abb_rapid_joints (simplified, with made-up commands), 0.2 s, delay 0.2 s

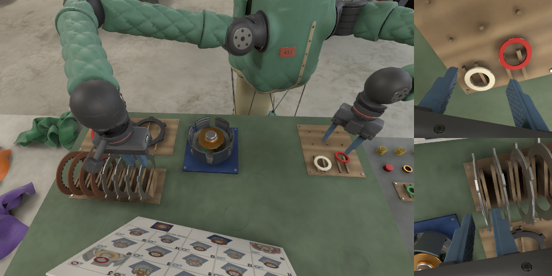R joints 21 109 -13 109 109 -92 32, 545 -675 168, 0 0 -100, -31 -95 0, 22. L joints 100 29 -89 123 -88 78 -139, 590 -80 73, 12 -21 -97, 81 58 -2, 63. Torso joints 476. Camera 839 -536 629, -56 10 -82, 24 97 -5
T_ROB_R: MoveAbsJ [21.0,108.7,-13.3,109.4,108.9,-91.9,32.1], v10, fine, tool0;
T_ROB_R: g_MoveTo 22.5;
T_ROB_L: MoveAbsJ [99.9,28.7,-88.7,122.6,-88.0,78.4,-139.3], v10, fine, tool0;
T_ROB_L: g_MoveTo 62.5;
Set_torso [476.1];

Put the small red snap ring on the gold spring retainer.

T_ROB_R: MoveAbsJ [21.0,108.7,-13.4,109.2,108.9,-91.9,32.0], v10, fine, tool0;
T_ROB_L: MoveAbsJ [97.1,34.5,-90.5,124.3,-92.0,74.9,-147.3], v150, fine, tool0;
